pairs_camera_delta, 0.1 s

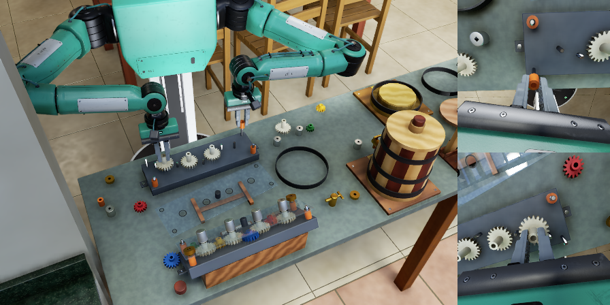R -201 13 1357, 5 80 60, -97 19 -17, 14. L 44 -102 1464, 0 69 73, -98 16 -15, 16. Base. Camera 1092, -1 -68 -73

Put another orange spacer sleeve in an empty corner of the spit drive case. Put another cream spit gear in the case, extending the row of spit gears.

R: position x=+0 y=+5 z=+5 grip=-14 | L: position x=+0 y=+8 z=+9 grip=-16 | base forward=+0 left=+0 turn_left=+0.0
